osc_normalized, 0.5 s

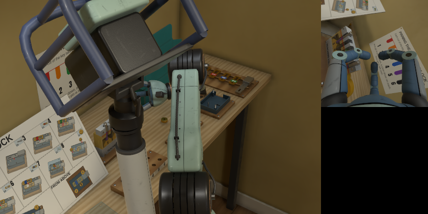R 448 -344 185, 69 72 -5, 64 -58 51, 22, tips 0 -19 132, 16 9 132, -17 9 132. Base. Camera -445 703 1101, 47 -67 -57, -82 -58 0

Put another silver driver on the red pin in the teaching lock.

[-0.081, -0.080, 0.207, 0.000, 0.000, 0.000, 0.70, 0.000, 0.000, 0.000, 0.000, 0.000, 0.000, 0.000, 0.000, 0.000, 0.000, 0.000, 0.000]
